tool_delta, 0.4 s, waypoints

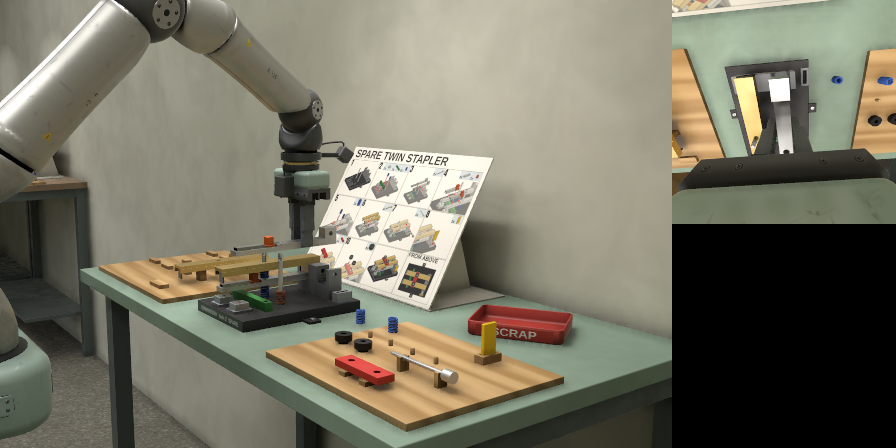R -60 243 1363, 0 100 0, 57 -1 -82, 20. Base. Camera 373, 0 16 99, 100 0 0

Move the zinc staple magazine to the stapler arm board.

R501468473500500500480
